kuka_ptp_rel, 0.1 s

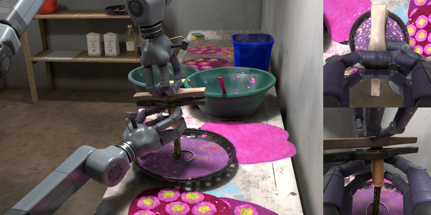R joints 12 2 -56 104 11 -5 84, 571 314 909, 51 83 22, 84 -54 11, 24, tips 20 -21 175, 22 23 175, -22 23 175, -22 -20 174. L joints -13 128 17 109 -65 71 -70, 564 313 969, 20 8 -98, -14 -98 -11, 0, tips 22 6 152, 22 -7 152, -22 -8 152, -22 6 151. Torso joints 482. Camera 749 -736 1380, -18 90 -39, 98 18 -4

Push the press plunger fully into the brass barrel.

R: GRIP(9.4)
